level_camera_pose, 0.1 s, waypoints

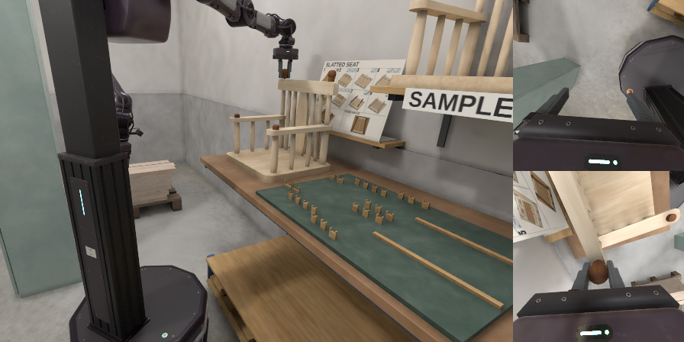R 135 6 1452, 1 100 1, -96 1 -27, 30. L -600 404 1220, -21 97 9, 72 22 -66, 110. Base. Camera 1162, 1 32 95, 100 -3 0
R534502613501600501404501473030 L350601555479597509572522434110 B500500500

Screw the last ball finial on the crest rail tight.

R534502613501600501400501498000 L350601555479597509572521434110
